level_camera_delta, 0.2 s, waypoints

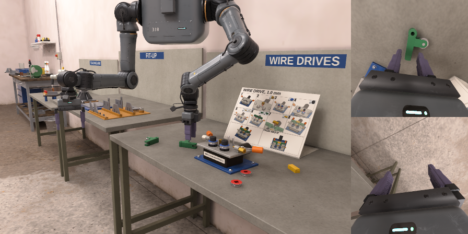R -471 305 1250, 0 100 -4, -92 -2 -40, 94. L 69 383 1339, 0 100 0, 47 0 88, 42. Base. Camera 442, 0 21 98, 100 1 0

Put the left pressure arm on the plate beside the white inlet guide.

R499499500 L500503500500500500500 B500500500
